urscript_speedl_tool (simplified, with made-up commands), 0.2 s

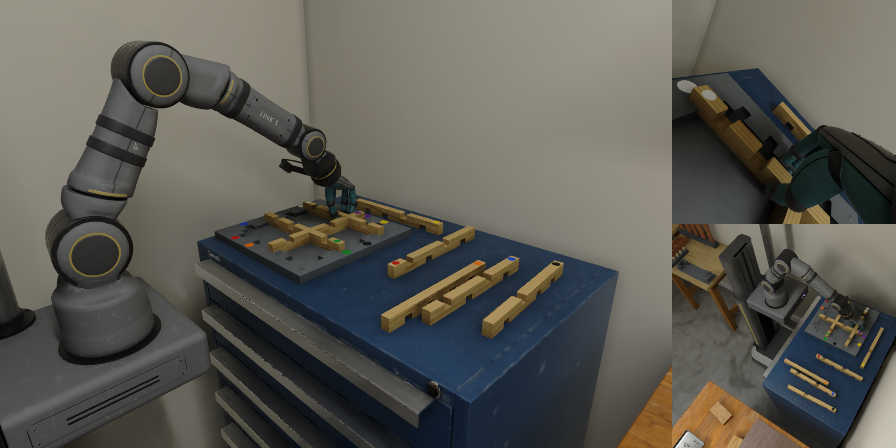R -3 365 986, -2 100 3, 71 0 70, 11, tips 12 27 104, 17 50 107, 4 50 107. Base. Camera 390, -1 36 93, 100 3 0

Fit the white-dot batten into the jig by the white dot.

speedl(in_tool([0.002, 0.001, -0.002, 0.00, 0.00, 0.00]), a=5)
rq_move(220)
set_thumb([0.000, -0.050, 0.015])
set_index([0.000, 0.036, 0.010])
set_middle([0.000, 0.012, 0.005])
set_base([0.000, 0.000, 0.00])
